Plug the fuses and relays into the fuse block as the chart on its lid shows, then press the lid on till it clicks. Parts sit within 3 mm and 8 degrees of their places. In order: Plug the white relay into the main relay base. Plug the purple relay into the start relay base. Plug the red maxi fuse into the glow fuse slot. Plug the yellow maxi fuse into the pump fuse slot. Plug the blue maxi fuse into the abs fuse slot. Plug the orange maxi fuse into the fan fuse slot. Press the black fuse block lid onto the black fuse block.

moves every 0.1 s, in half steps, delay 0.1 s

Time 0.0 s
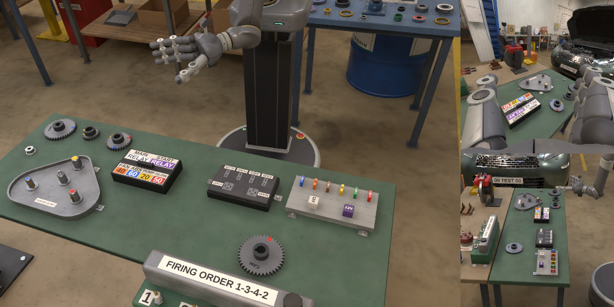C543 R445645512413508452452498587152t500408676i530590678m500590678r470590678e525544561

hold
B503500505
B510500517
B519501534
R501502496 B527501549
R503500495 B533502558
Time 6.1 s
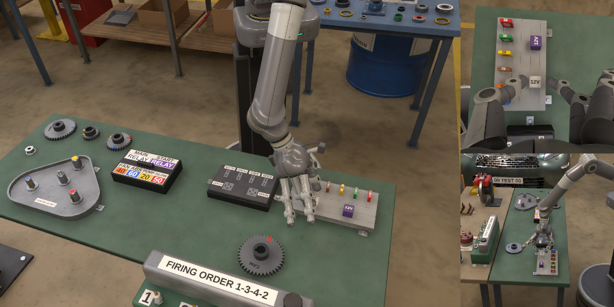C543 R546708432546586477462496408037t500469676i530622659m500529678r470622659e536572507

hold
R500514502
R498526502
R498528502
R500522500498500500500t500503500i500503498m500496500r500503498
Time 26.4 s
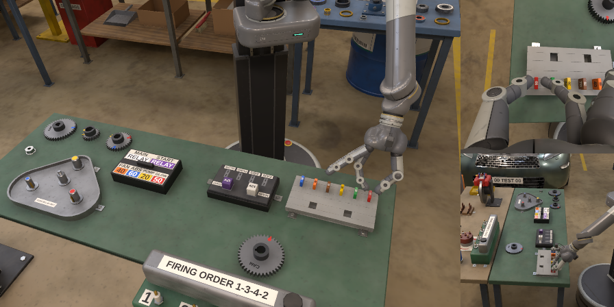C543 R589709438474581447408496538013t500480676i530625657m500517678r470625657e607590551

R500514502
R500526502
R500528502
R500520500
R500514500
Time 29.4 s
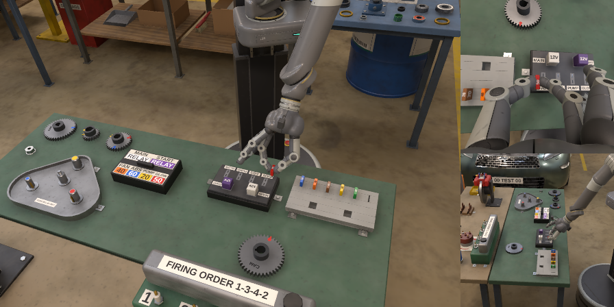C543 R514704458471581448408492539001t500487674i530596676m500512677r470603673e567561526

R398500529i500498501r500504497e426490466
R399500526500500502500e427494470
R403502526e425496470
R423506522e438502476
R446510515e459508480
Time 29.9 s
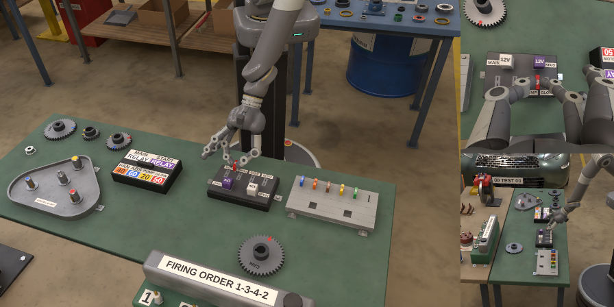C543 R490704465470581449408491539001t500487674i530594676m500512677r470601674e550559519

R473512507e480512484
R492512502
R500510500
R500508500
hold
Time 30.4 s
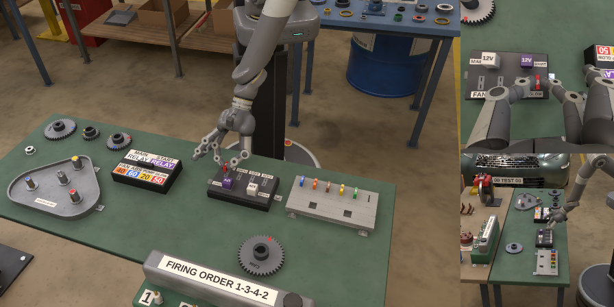C543 R485707466470581449408491539001t500487674i530594677m500512677r470601674e544562515

hold
hold
R502502500500504500500
R502506500500506500500
R500508500
R500508500
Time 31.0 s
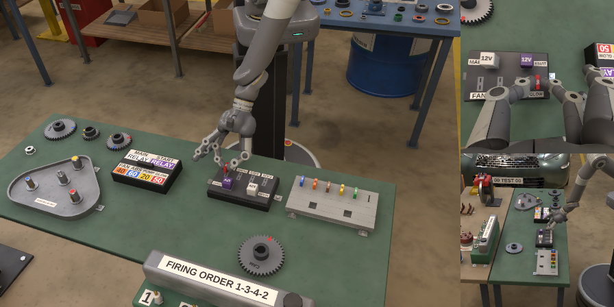C543 R485708466469581450409491541001t500487674i530594677m500512677r470601674e546563514

R500508500
R500508500
R500508500500500498500
hold
R500504500500500500500
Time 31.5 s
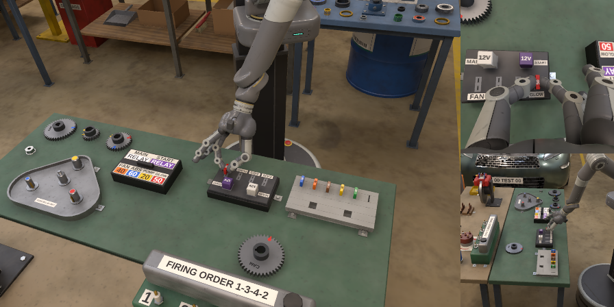C543 R485710466469581450410491542001t500487674i530594677m500512677r470601674e545565513

hold
hold
R500510500
R500516500
R500520500
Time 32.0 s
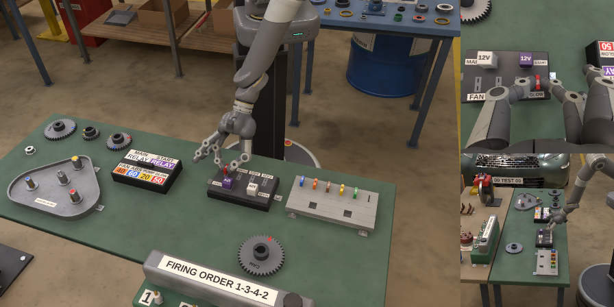C543 R485710466469581450410491542001t500487674i530594677m500512677r470601674e546565513

R500524500
R500528500
R500528500
R500516500
R500508500
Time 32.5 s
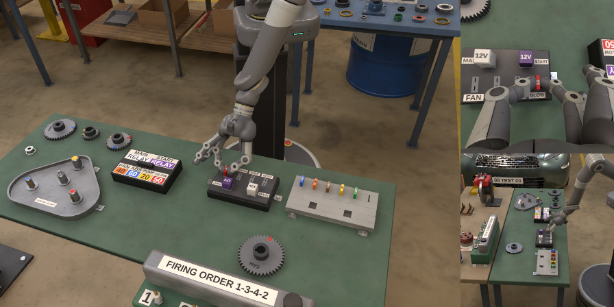C543 R485713466468580449410491542001t500488673i530594677m500512677r470601674e546568511

R500502500
R500496500
hold
hold
Rt500527485m500458473r500505497
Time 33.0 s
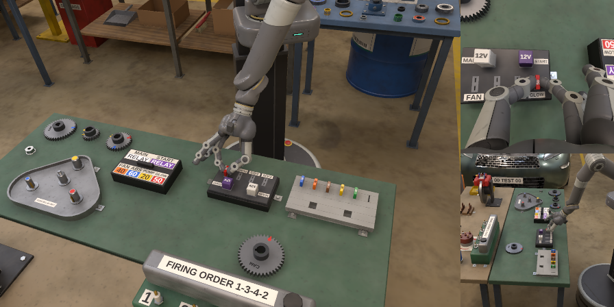C543 R485712466469581450410491542001t500487674i530594677m500512677r470601674e545566512

Rt500510496m500484493r500502499
Rt500499500m500500501r500501500
R500498500t500498500m500501500r500499500
Rt500498499m500501499
Rr500498502
Rt500499500i500506497m500501500r500501500
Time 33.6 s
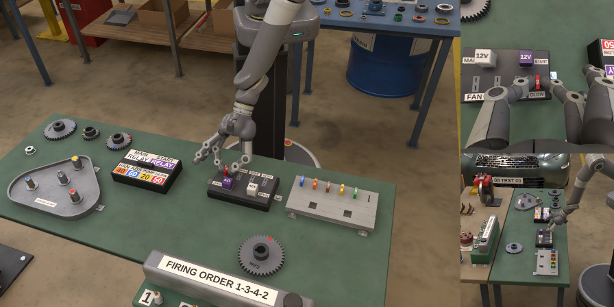C543 R485712466469581450410491542007t500484674i530594677m500515678r470601674e545566512

Rt500499500m500501500
R500496500t500498501m500503500r500503498
R504474499t500498500m500502500r500504498e504476518
R512452498t500498501i500510495m500502500r500509494e509456535
R545452491t500497501i500515491r500511493e533458542
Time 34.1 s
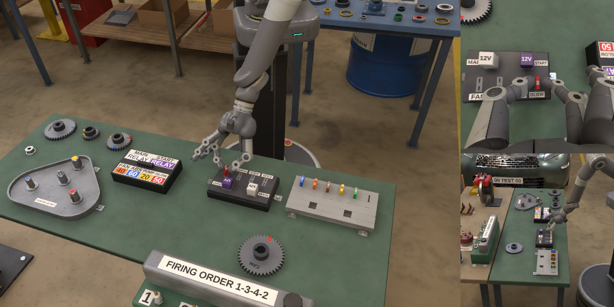C543 R485708466469581450409491542011t500482674i530600674m500517678r470603673e545564514

R580466482i500522484r500520485e560472545
R601484476502498498500t500501500i500514489m500495499r500514489e578490542
R607496473t500499500i500510492m500501500r500510491e580504535
R605500473t500504499i500502499m500493498r500503497e578510535
R605502475500498498500t500499501i500502498m500502501r500504496e575514536
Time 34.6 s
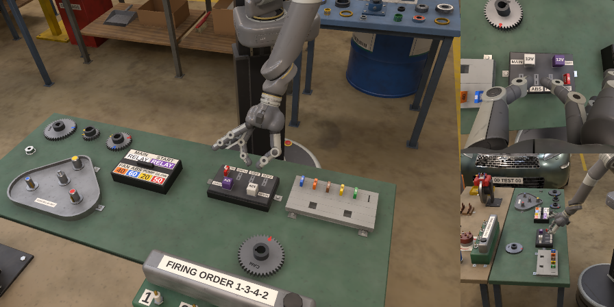C543 R509702460470581450409492541012t500481675i530624658m500516677r470621660e561558525

R605502475m500502501
R605500475500498498500i500501499r500505496
R607500474i500503497r500505496
R605500475500498498500i500503497r500503497
R605500473i500505496
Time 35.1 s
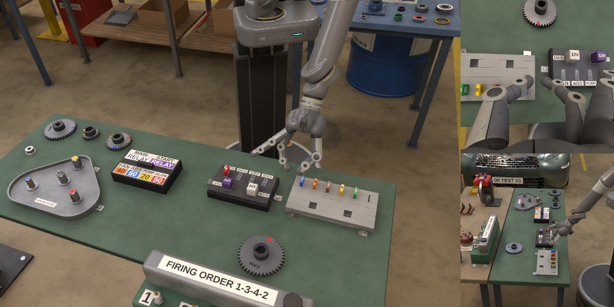C543 R538702453473582449408494539013t500481676i530621660m500517678r470624657e581562536

R605500473500498498500
R605502475500498498500r500503497
R599506476500498498500i500503497
R574520481r500504496
R545534489
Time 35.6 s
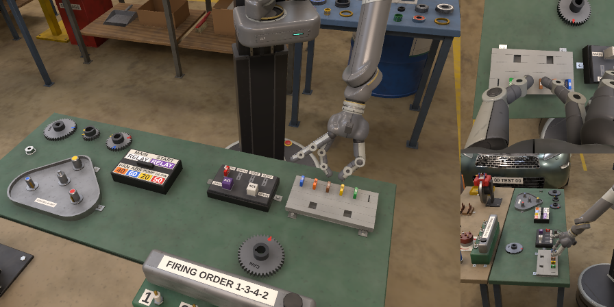C543 R568704446474582449408495538013t500481676i530623658m500517678r470622659e598574547

R519532494
R506520499r500503497
R500508500
R498504500r500503497
hold
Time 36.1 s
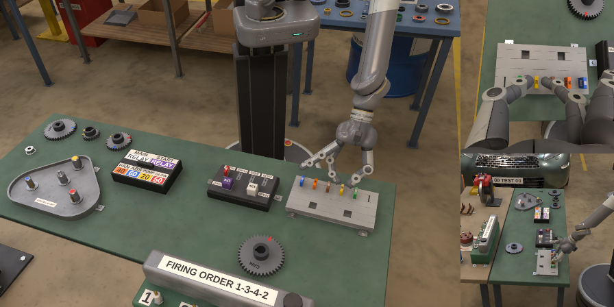C543 R571709445475582449408495538013t500481676i530622659m500517678r470621660e600579546

R498500500
Rr500503497
hold
R500506500
R500518500502498498500r500503497
R498524500
R498522500r500503497
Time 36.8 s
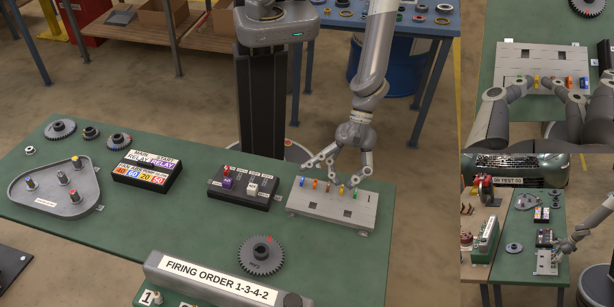C543 R571711445476583449407496538013t500481676i530622659m500517678r470620662e600580545

R500518502r500503497
R502512500r500506494
R500508498t500505500i500502498m500496500r500507494
hold
Rt500505500m500495500
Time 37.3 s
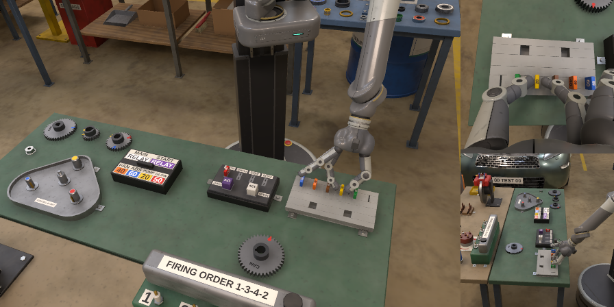C543 R571715445476583449407496537012t500481676i530622659m500517678r470619662e600583543

R500500502t500505500m500495500
Rt500502499m500497499
Rt500504498i500501499m500493497r500498502
Rt500507496i500496503m500489494r500493506
R500490500t500516492i500496504m500475487r500492506
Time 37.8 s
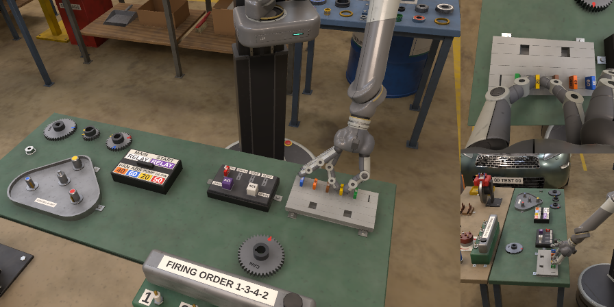C543 R571716445476583449407496537005t500485676i530621660m500514678r470624657e600583543

R500468500t500528484i500496503m500459474r500493506
R486452503t500536477i500496502m500449461r500492506
R463444507i500494504m500449461r500492506
R433456513i500492505
R414478517500500502500i500492505
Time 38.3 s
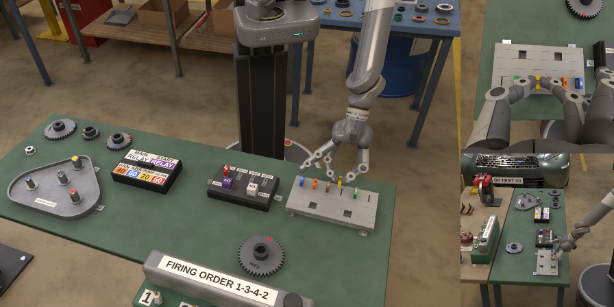C543 R567706446476583449407496537001t500488674i530612667m500512677r470610669e596574545

R404496519i500492505
R402500522502500502500t500534479i500492505m500448461r500502498
R400500522502502502500e444474462
R402500522502502502500e446480464
R402500522e440480463
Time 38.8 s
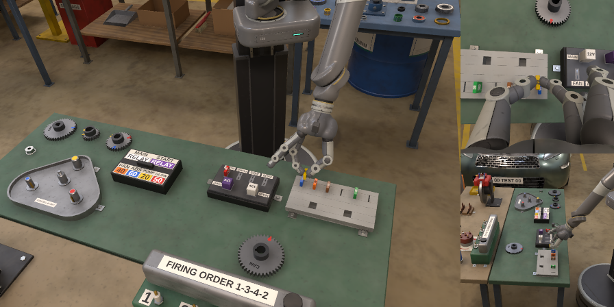C543 R541704452475583450407494537001t500488674i530600674m500512677r470603673e581564535

R402500522500500502500e434480464
R400500522501500504500
R402500522
R402500522
R404502521502500502500
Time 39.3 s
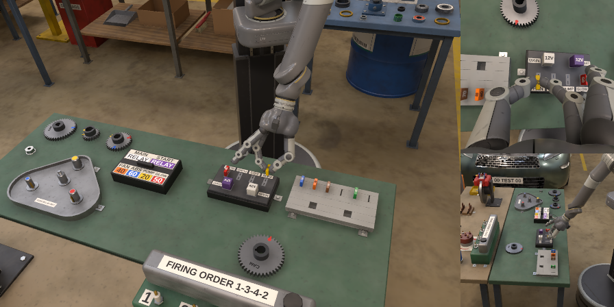C543 R514704458473583451408492537001t500488674i530599675m500512677r470602674e563559526

R416504519
R439508512
R465512507e478510482
R487514505
R498512500
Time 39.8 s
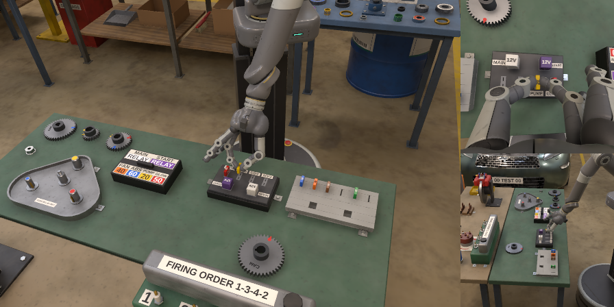C543 R494706462473583451408491537001t500488674i530599675m500512677r470602674e547559518

R500508500
R500504500
R500502500
hold
hold
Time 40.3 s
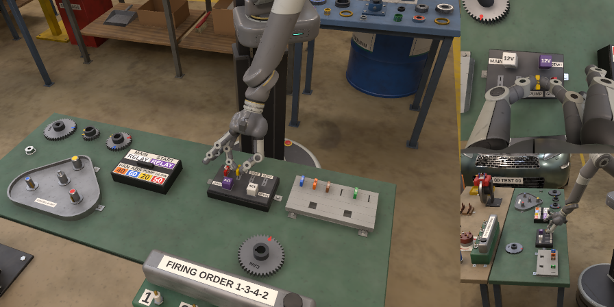C543 R494708462472583452408491537001t500488674i530599675m500512677r470602674e548560517

R500502500498504500500
R502504502498508500500
R502506500
R500508500
R500510500
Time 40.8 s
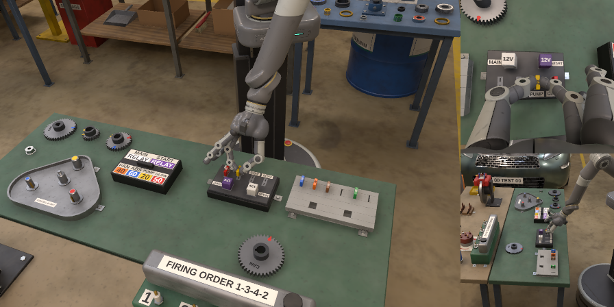C543 R494709462470582452409491541001t500488674i530599675m500512677r470602674e550562517

R500508500
R500506500
R500504500
hold
hold
